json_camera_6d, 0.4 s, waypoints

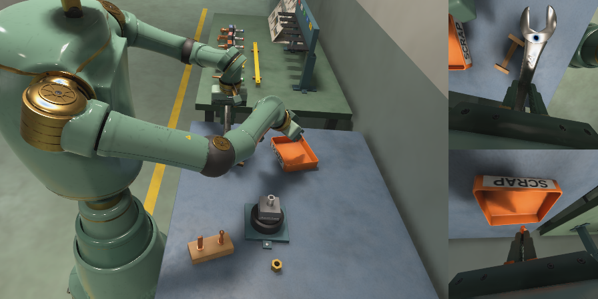R 243 -48 1056, 56 30 77, -53 -58 62, 4. L 10 -98 1059, -5 75 66, -100 -4 -3, 23. Base. Camera 740, 5 -75 -65
{"right": {"position": [0.243, -0.048, 1.056], "rotation": [-0.630, 0.759, 0.162, -0.535, -0.576, 0.619], "gripper": 0.004}, "left": {"position": [0.010, -0.098, 1.059], "rotation": [-0.004, 0.659, -0.752, -0.999, -0.044, -0.032], "gripper": 0.023}, "base": [0.000, 0.000, 0.000]}

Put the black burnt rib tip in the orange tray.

{"right": {"position": [0.245, -0.031, 1.072], "rotation": [-0.633, 0.755, 0.173, -0.527, -0.583, 0.618], "gripper": 0.000}, "left": {"position": [0.010, -0.099, 1.058], "rotation": [-0.004, 0.658, -0.753, -0.999, -0.043, -0.032], "gripper": 0.000}, "base": [0.000, 0.000, 0.000]}
